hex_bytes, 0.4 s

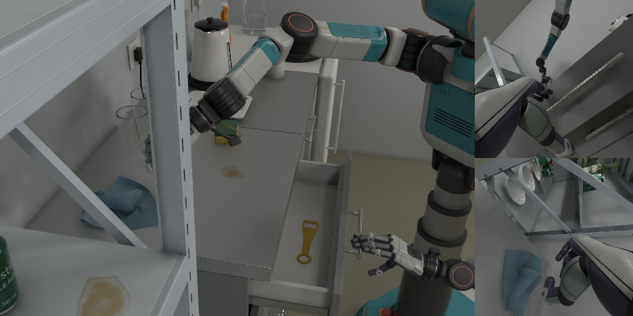R -181 629 987, -58 77 28, -51 -7 -86, 18, tips 17 22 105, 17 73 105, 6 36 86, -9 31 78, -18 32 70. L 325 887 980, -86 47 20, 46 88 -10, 93, tips 15 10 122, 21 -103 119, 4 -105 123, -13 -106 119, -28 -102 98. Camera 1635, 0 52 85, 100 -1 0

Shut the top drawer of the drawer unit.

7FD7F8804800800800CFE8008008008008008008008008008008008008008008007FA686AD1800800800000800800800800800800800800800800800800800800800
